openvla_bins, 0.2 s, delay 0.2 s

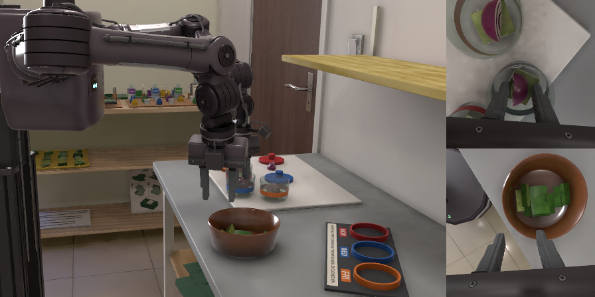R -8 92 1050, 1 90 43, 98 7 -16, 42. L 48 89 1414, 3 98 19, -71 15 -69, 31. Base. Camera 490, 2 -97 -25

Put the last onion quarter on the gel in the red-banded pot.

128 128 128 128 128 128 98 127 127 128 128 128 128 73 128 128 128
